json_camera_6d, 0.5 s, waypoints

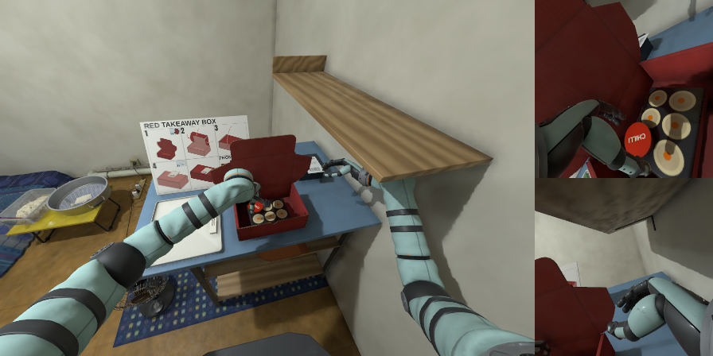R 206 -25 628, -91 22 36, 13 -67 73, 26, tips 13 20 105, 18 58 106, 4 58 105. L -44 89 649, -2 74 68, -21 66 -72, 70, tips 13 2 104, 18 -81 105, 3 -81 105. Base. Head -11 36. Camera 1386, 2 -74 -68
{"right": {"position": [0.206, -0.025, 0.628], "rotation": [-0.398, -0.708, -0.583, 0.127, -0.672, 0.730], "gripper": 0.026, "thumb": [0.013, 0.020, 0.105], "index": [0.018, 0.058, 0.106], "middle": [0.004, 0.058, 0.105]}, "left": {"position": [-0.044, 0.089, 0.649], "rotation": [0.977, 0.155, -0.145, -0.211, 0.658, -0.723], "gripper": 0.070, "thumb": [0.013, 0.002, 0.104], "index": [0.018, -0.081, 0.105], "middle": [0.003, -0.081, 0.105]}, "base": [0.000, 0.000, 0.000], "head": [-0.188, 0.630]}

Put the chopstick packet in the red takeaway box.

{"right": {"position": [0.206, -0.025, 0.627], "rotation": [-0.398, -0.708, -0.583, 0.127, -0.672, 0.730], "gripper": 0.025, "thumb": [0.013, 0.020, 0.105], "index": [0.018, 0.058, 0.106], "middle": [0.003, 0.058, 0.105]}, "left": {"position": [-0.087, 0.074, 0.606], "rotation": [0.893, 0.317, -0.320, -0.450, 0.599, -0.662], "gripper": 0.070, "thumb": [0.013, 0.001, 0.104], "index": [0.018, -0.082, 0.105], "middle": [0.003, -0.081, 0.105]}, "base": [0.000, 0.000, 0.000], "head": [-0.187, 0.630]}
